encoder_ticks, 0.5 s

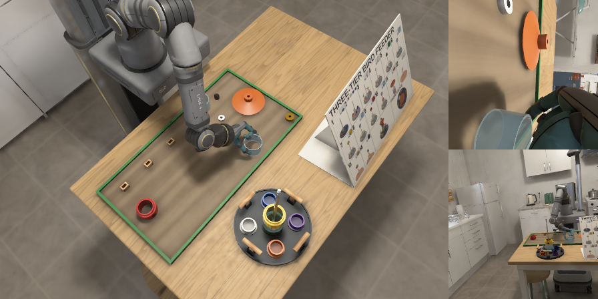R joints 3 53 -17 106 -94 -65 -28, 486 18 43, 60 21 -77, -33 94 0, 36, tips 13 6 105, 13 72 106, 6 37 58. Torso joints 558. Base. Camera 811 -401 1001, -35 32 -88, 76 65 -7
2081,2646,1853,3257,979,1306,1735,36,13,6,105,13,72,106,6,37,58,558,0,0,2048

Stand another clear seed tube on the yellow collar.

2086,2542,1799,3203,929,1286,1923,21,13,14,105,13,65,106,6,37,54,558,0,0,2048
